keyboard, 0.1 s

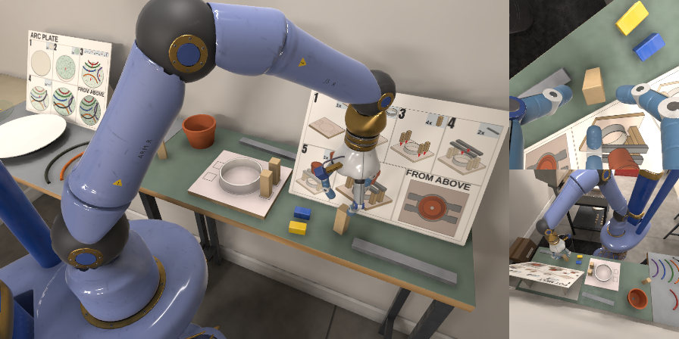R 188 499 482, 0 100 0, -1 0 100, 52, tips 0 -34 146, 29 17 146, -29 17 147. Base. Camera 606, -2 65 76, 100 3 0

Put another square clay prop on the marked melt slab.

> f8 x1
